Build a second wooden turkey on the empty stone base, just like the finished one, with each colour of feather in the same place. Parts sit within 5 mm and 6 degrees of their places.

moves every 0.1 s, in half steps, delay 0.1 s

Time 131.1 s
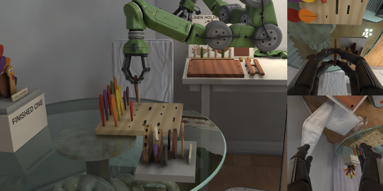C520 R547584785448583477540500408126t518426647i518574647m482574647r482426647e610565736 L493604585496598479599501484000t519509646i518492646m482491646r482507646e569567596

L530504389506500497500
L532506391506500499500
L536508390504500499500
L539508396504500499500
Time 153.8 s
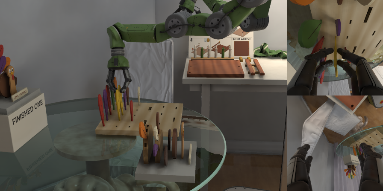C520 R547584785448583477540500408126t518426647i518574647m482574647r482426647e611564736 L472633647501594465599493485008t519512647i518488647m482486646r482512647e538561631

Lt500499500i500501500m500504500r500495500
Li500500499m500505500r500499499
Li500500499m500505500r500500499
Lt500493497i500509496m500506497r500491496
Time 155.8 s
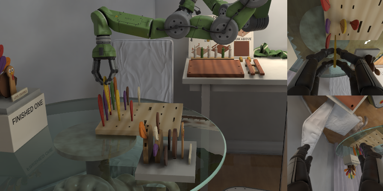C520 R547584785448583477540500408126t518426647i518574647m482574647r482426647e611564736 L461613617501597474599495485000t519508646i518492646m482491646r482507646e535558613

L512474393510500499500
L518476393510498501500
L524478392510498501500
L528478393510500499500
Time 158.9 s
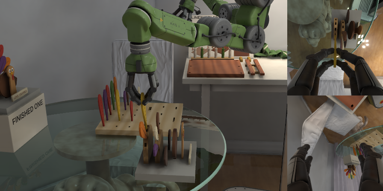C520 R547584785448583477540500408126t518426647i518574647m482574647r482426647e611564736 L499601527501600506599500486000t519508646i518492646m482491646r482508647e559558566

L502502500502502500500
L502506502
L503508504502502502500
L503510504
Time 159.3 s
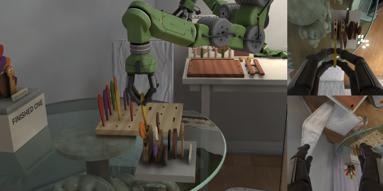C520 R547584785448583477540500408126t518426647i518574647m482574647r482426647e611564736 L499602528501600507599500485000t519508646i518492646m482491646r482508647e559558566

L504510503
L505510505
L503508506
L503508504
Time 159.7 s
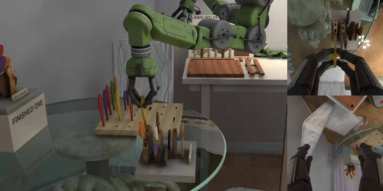C520 R547584785448583477540500408126t518426647i518574647m482574647r482426647e611564736 L499605529501600507599500484000t519508646i518492646m482491646r482508647e560560567

L503510504
L503510506
L503508506
L503508504
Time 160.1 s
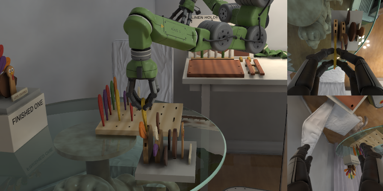C520 R547584785448583477540500408126t518426647i518574647m482574647r482426647e611564736 L499607530501600507599500484000t519508646i518492646m482491646r482508647e560562568

L504508503t500487494i500522489r500482491
L504510503
L503510504
L503508506
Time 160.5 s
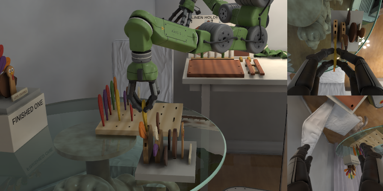C520 R547584785448583477540500408126t518426647i518574647m482574647r482426647e611564736 L499609530501600507599500484000t518508647i518492646m482491646r482508647e561564568

L503506504
hold
hold
Lt500490496i500517492m500515493r500486494
L502502500t500497499i500506498m500505498r500495498
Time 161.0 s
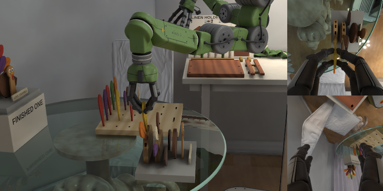C520 R547584785448583477540500408126t518426647i518574647m482574647r482426647e611564736 L499610531501600507599501484001t518509647i518492646m482491646r482508647e561564569

Lt500501500i500499500m500499500r500501500
Li500499500m500499500r500501500
Lt500501500i500498500m500499500r500501500
Lt500502500i500498500m500498500r500502500
Lt500506500i500495500m500494500r500506500
L502496500t500507500i500493500m500492500r500508500
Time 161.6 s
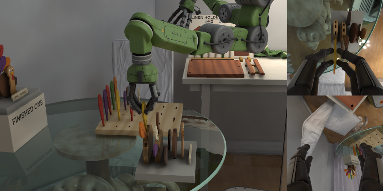C520 R547584785448583477540500408126t518426647i518574647m482574647r482426647e611564736 L499610531501600507599500484006t518511647i518489647m482489646r482510647e561565569

L501482492m500495500
L500464486
L499452480
L497450480
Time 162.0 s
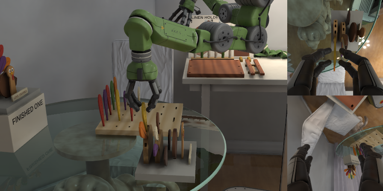C520 R547584785448583477540500408126t518426647i518574647m482574647r482426647e611564736 L499607530501600507599500484019t518518647i518483647m482482646r482518647e560562568

L492458497
L484470518498500500500
L476482546496500499500
L469488569492500499500
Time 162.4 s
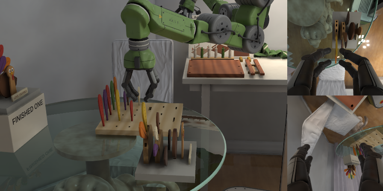C520 R547584785448583477540500408126t518426647i518574647m482574647r482426647e611564736 L498599528501600507599500484020t518518647i518482647m482482646r482518647e558555567

L461494588486502502500
L457500599482502502500
L455506603482500500500
L455508603482500500500
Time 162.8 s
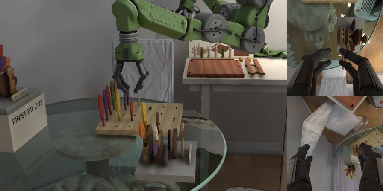C520 R547584785448583478540500408126t518426647i518574647m482574647r482426647e611564736 L488597546501600497599499483020t518518647i518482647m482482646r482518647e556556577

L455512601480500503500
L455516601480500503500
L455518601480500501500
L455520603482502500500
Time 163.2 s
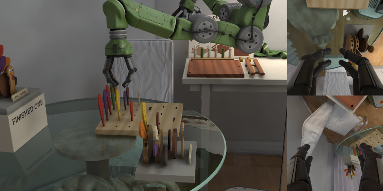C520 R547584785448583478540500408126t518426647i518574647m482574647r482426647e611564736 L478600568500598482599497484020t518518647i518482647m482482646r482518647e552558589

L455522601482502502500
L455524601480500503500
Re498498502 L457526601480500503500e454502565
L457530599480502503500
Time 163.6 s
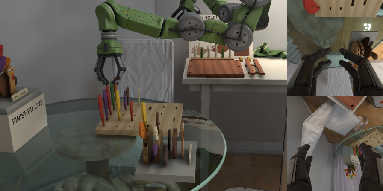C520 R547584785448583478540500408126t518426647i518574647m482574647r482426647e611564736 L469604587500595470599495484020t518518647i518482647m482482646r482518647e543558601

L458536594482502502500
L459536588484500502500
L467538573490500503500
L475538556496502503500
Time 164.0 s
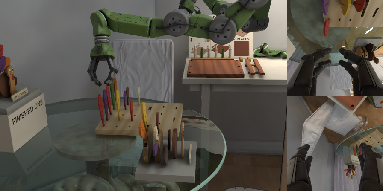C520 R547584785448583478540500408126t518426647i518574647m482574647r482426647e611564736 L459611607500590456599493485020t518518647i518482647m482482646r482518647e532555615

L486536530
L495530509
L500518498
hold
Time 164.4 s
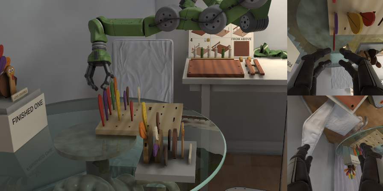C520 R547584785448583477540500408126t518426647i518574647m482574647r482426647e611564736 L454619618499588453599493485020t518518647i518482647m482482646r482518647e527553621

L503500496500500500500
hold
hold
hold
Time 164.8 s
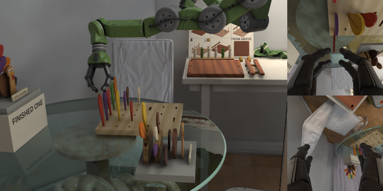C520 R547584785448583477540500408126t518426647i518574647m482574647r482426647e611564736 L454621618499588453599493485020t518518647i518482647m482482646r482518647e527553622

hold
L503498496
L505498493
hold
hold
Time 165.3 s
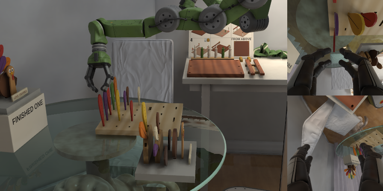C520 R547584785448583477540500408126t518426647i518574647m482574647r482426647e611564736 L454620618499588453599493485020t518518647i518482647m482482646r482518647e527553621

hold
L502512498
L502526498
L503540496
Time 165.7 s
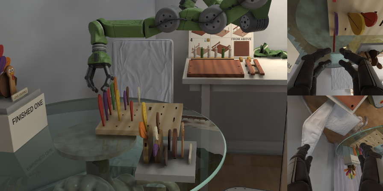C520 R547584785448583477540500408126t518426647i518574647m482574647r482426647e611564736 L454621618499588453599493485020t518518647i518482647m482482646r482518647e527554621

L504546497
L504540497
L504528497
L504514497
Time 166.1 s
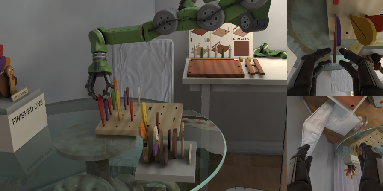C520 R547584785448583477540500408126t518426647i518574647m482574647r482426647e611564736 L454631618499588453599492485020t518518647i518482647m482482646r482518647e525556622

Le496486503
hold
hold
L505500495
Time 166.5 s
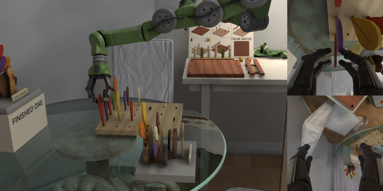C520 R547584785448583477540500408126t518426647i518574647m482574647r482426647e611564736 L454632618499588453599493485020t518518647i518482647m482482646r482518647e524554622

hold
Lt500494499i500505499m500505500r500494499
Li500505499
Lt500494500i500505500m500505500r500494500
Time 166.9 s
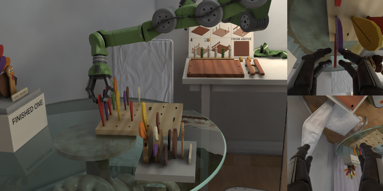C520 R547584785448583477540500408126t518426647i518574647m482574647r482426647e611564736 L454633618499588453599493485014t518515647i518484646m482485647r482516647e524554622

Lt500495500i500504500m500505500r500495500
Lt500495500i500504500m500505500r500495500
Lt500495500i500505500m500505500r500495500
Lt500500499i500504500m500501500r500495500
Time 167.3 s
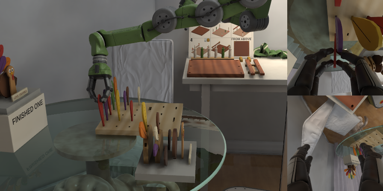C520 R547584785448583477540500408126t518426647i518574647m482574647r482426647e611564736 L454633618499588453599493485004t518509647i518489646m482490647r482510647e524554622

Lt500497498i500503499m500505498r500496498
Lt500491496i500510495m500512494r500489494
Lt500486494i500517491m500519491r500483491
L506490497t500486493i500519490m500520490r500481490e500506500
L506474497i500518491e506516497
L505462495
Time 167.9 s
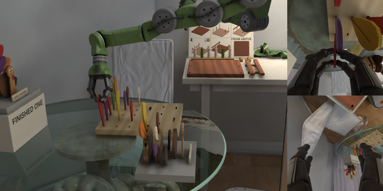C520 R547584785448583477540500408126t518426647i518574647m482574647r482426647e611564736 L454632618499588453599493485001t518508646i518491646m482491646r482508646e525555622

L507458495t500487494e509516495
L511464491504498499500
L516474484508500499500
L521486475514502496500
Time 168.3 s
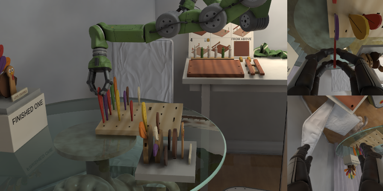C520 R547584785448583477540500408126t518426647i518574647m482574647r482426647e611564735 L455624617499589454599493485000t518507646i518491646m482491646r482508646e528559620

L526492470520502495500
L530496468526502495500
L533500463531502492500
L535502461533504492500
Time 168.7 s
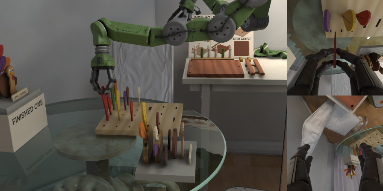C520 R547584785448583477540500408126t518426647i518574647m482574647r482426647e611564736 L459622613500593464598493483000t518507646i518491646m482491646r482508646e534566613

L535502459533504492500
L535504461533504492500
L533504463533504492500
L530504466531504492500
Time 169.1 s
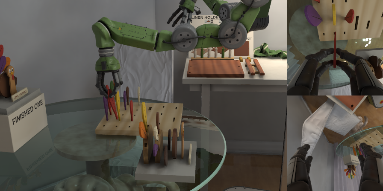C520 R547584785448583477540500408126t518426647i518574647m482574647r482426647e611564736 L467623605505599490597493477000t518507646i518491646m482491646r482508646e540569602

L526504470525502493500
L525504475518502496500
L523502477512502496500
L518500484508500497500
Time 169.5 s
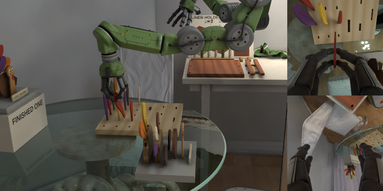C520 R547584785448583477540500408126t518426647i518574647m482574647r482426647e611564736 L472624600509599508596493474000t518507646i518491646m482491646r482508646e544570595

L509500493
L504500497500500500500
hold
hold
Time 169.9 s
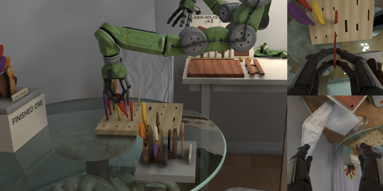C520 R547584785448583477540500408126t518426647i518574647m482574647r482426647e611564736 L475625598510599512596493473000t518507646i518491646m482491646r482508646e545571593

hold
hold
L500500500
hold
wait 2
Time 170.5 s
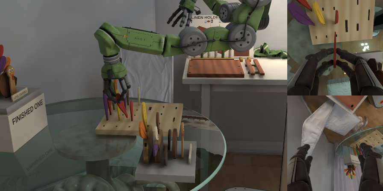C520 R547584785448583477540500408126t518426647i518574647m482574647r482426647e611564736 L474625598510599512596494473000t518507646i518491646m482491646r482508646e545571593

B500503501
B500511505
B500524511
B500536518
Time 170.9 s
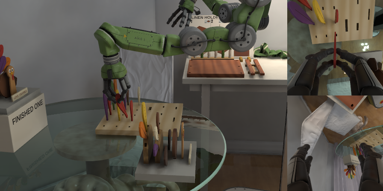C520 R546585784448582477540500409126t518426647i518574647m482574647r482426647e610564734 L474624596510599512596494474000t518507646i518491646m482491646r482508646e545571591

B500547523
L498504486i500519490 B500554526
B500560528
B500561529
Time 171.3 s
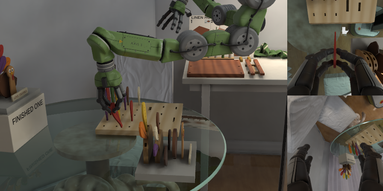C520 R533584764450583474545500411126t518426647i518574647m482574647r482426647e597564714 L471625573509599512598493479000t518507646i518491646m482491646r482508646e541571567

B500561529
B499557528
B499551525
B500542521
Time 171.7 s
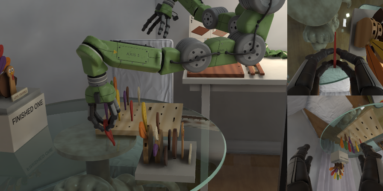C520 R511584725453583470554500416126t518426647i518574647m482574647r482426647e582564686 L468625529508599514599493488000t518507646i518491646m482491646r482508646e539571535

B501532516
B500520510
hold
hold
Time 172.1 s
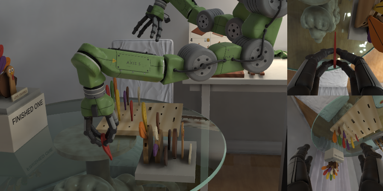C520 R502584705454583468558500418126t518426647i518574647m482574647r482426647e575564670 L469625507507599514600494493000t518507646i518491646m482491646r482508646e539571517

hold
hold
hold
hold
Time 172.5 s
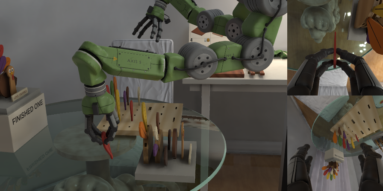C520 R503585706454583467558500418126t518426647i518574647m482574647r482426647e575564670 L469624508507599513600494493000t518507646i518491646m482491646r482508646e539571517

hold
hold
hold
L504498501
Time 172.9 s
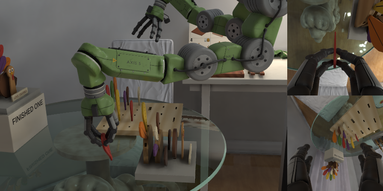C520 R502584705454583468558500418126t518426647i518574647m482574647r482426647e575564670 L469625507507599514600493493000t518507646i518491646m482491646r482508646e539571517

L513500490504500499500
L521504479508500501500
L525506473516502500500
L527508472522504499500
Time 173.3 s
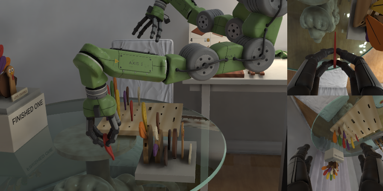C520 R502584705454583467558500418126t518426647i518574647m482574647r482426647e575564670 L471625506507598516600494493000t518507646i518491646m482491646r482508646e541571516

L530508468528504500500
L534510467534504500500
L538510469536504499500
L543512472536504499500
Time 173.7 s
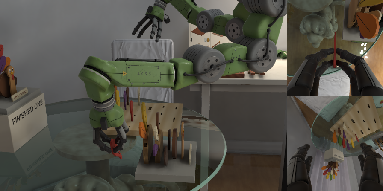C520 R502584705454583467558500418126t518426647i518574647m482574647r482426647e575564670 L477627500508593536599495489000t518507646i518491646m482491646r482508646e543570508

L545510478534504500500
L546508484532504500500
L541508491530504500500
L538508497524502501500
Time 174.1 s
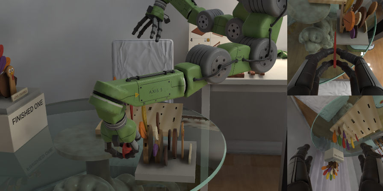C520 R502584705454583467558500418126t518426647i518574647m482574647r482426647e575564670 L485629496509583555599498486000t518507646i518491646m482491646r482508646e545568500

L533506504516502500500
L527506508510502499500
L520506515
L511506521
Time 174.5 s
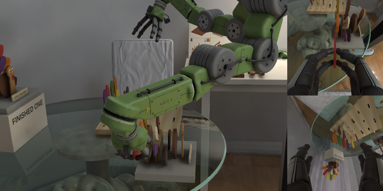C520 R502584705454583467558500418126t518426647i518574647m482574647r482426647e575564670 L493631496510572568599501484000t518507646i518491646m482491646r482508646e548568498

hold
L503500506
hold
hold
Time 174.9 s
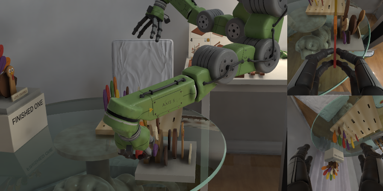C520 R502584705454583467558500418126t518426647i518574647m482574647r482426647e575564670 L494632499511572568599501484000t518507646i518491646m482491646r482508646e549569500

hold
L503500504t500488495
L503502508
L505504509e505512507
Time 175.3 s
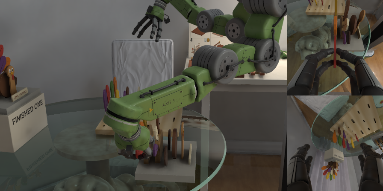C520 R502584705454583467558500418126t518426647i518574647m482574647r482426647e575564670 L494632500511572568599501484000t518507646i518491646m482491646r482508646e549569500

Re498500500 L506502511500500498500e505516509
L504502512
L504502512500500500500
L504504512
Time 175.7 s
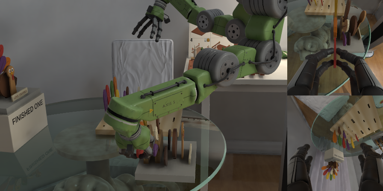C520 R502584705454583467558500418126t518426647i518574647m482574647r482426647e575564670 L495633502511572568599500484000t518507647i518491646m482491646r482508646e550572502

L503502510
L503502510
L506502511
L506502511
